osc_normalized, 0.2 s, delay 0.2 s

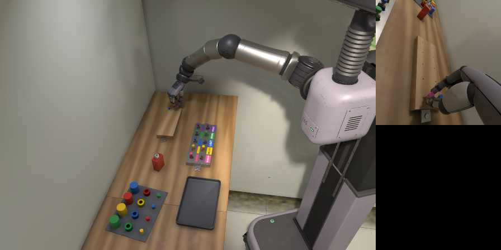R 494 -480 54, 4 2 -100, 86 50 4, 2, tips 13 28 104, 14 48 106, 6 38 54, -8 35 48. Base. Camera 611 619 889, -11 -74 -66, -98 20 -6

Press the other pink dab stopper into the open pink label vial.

[-0.028, 0.219, 0.091, 0.000, 0.000, 0.000, 1.00, 0.000, 0.000, 0.000, 0.000, 0.000, 0.000, 0.000, 0.000, 0.000, 0.000, 0.000, 0.000, 0.000, 0.000, 0.000]
